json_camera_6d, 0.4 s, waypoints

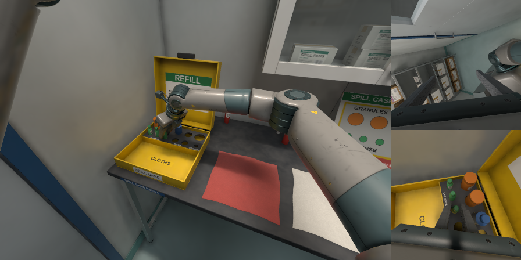R -147 16 745, -37 50 78, 67 -44 60, 28. L -291 -62 -175, -22 97 -8, 37 16 92, 128. Base. Head -2 36. Camera 513, 0 -81 -59
{"right": {"position": [-0.147, 0.016, 0.745], "rotation": [-0.647, -0.744, 0.167, 0.666, -0.445, 0.599], "gripper": 0.028}, "left": {"position": [-0.291, -0.062, -0.175], "rotation": [-0.904, -0.171, 0.393, 0.367, 0.161, 0.916], "gripper": 0.128}, "base": [0.000, 0.000, 0.000], "head": [-0.036, 0.629]}

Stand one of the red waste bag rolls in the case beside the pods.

{"right": {"position": [-0.146, 0.010, 0.738], "rotation": [-0.647, -0.744, 0.167, 0.666, -0.445, 0.599], "gripper": 0.028}, "left": {"position": [-0.291, -0.062, -0.175], "rotation": [-0.904, -0.171, 0.392, 0.367, 0.161, 0.916], "gripper": 0.128}, "base": [0.000, 0.000, 0.000], "head": [-0.037, 0.629]}
